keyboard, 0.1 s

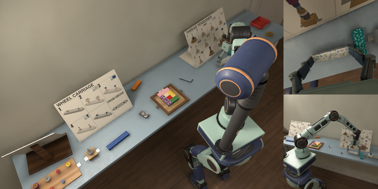R 524 1191 1187, 0 100 0, 84 -1 55, 126. Base. Camera 1217, -8 79 60, 99 10 0

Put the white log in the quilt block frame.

> a4 r15 s3 e1 x6
